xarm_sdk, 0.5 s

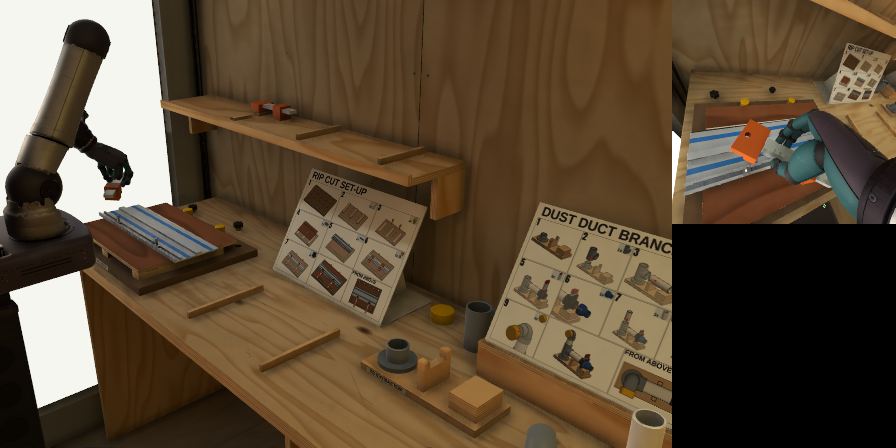R 383 314 207, 14 23 -96, 79 -62 -3, 21, tips 16 27 124, 24 63 126, 7 63 126, -10 43 55, -22 42 51. Base. Camera -380 -1495 811, 62 69 -37, 74 -67 -1
arm.set_servo_cartesian([382.6, 313.7, 207.1, -178.1, -15.4, 51.4])
arm.set_gripper_position(182)
arm.move_thumb(16.4, 27.3, 124.2)
arm.move_index(23.8, 63.0, 125.6)
arm.move_middle(6.8, 62.8, 125.8)
arm.move_ring(-9.9, 42.9, 55.5)
arm.move_little(-21.9, 41.9, 50.6)
base.move(0.0, 0.0, 0.0)

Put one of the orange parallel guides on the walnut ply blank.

arm.set_servo_cartesian([355.2, 332.8, 172.2, -178.8, -13.1, 27.2])
arm.set_gripper_position(51)
arm.move_thumb(17.4, 48.3, 118.2)
arm.move_index(22.2, 52.5, 122.4)
arm.move_middle(5.5, 52.9, 121.5)
arm.move_ring(-10.0, 43.1, 55.1)
arm.move_little(-21.6, 41.9, 50.6)
